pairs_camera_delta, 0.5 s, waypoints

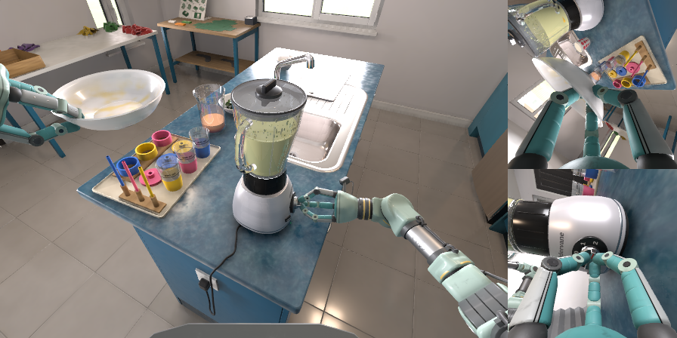R 145 104 720, -94 -3 33, 10 92 38, 3, tips 0 -13 145, 8 5 145, -3 6 143. L -298 -80 398, 41 10 91, -40 91 8, 0, tips 0 7 146, 4 -6 145, -6 -5 146. Base. Head 0 43. Camera 644, 0 -73 -69

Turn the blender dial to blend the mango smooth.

R: position x=-1 y=+0 z=-2 rotation rx=+0.2 ry=-0.2 rz=-0.2 grip=+7 thumb thumb_x=+0 thumb_y=+19 thumb_z=-11 index index_x=-23 index_y=-11 index_z=-17 middle middle_x=+11 middle_y=-20 middle_z=-12 | L: position x=+0 y=+0 z=-2 rotation rx=+0.4 ry=+0.3 rz=-0.4 grip=+52 thumb thumb_x=-3 thumb_y=-38 thumb_z=-35 index index_x=-29 index_y=+27 index_z=-34 middle middle_x=+36 middle_y=+30 middle_z=-48 | base forward=+0 left=-1 turn_left=+0.0
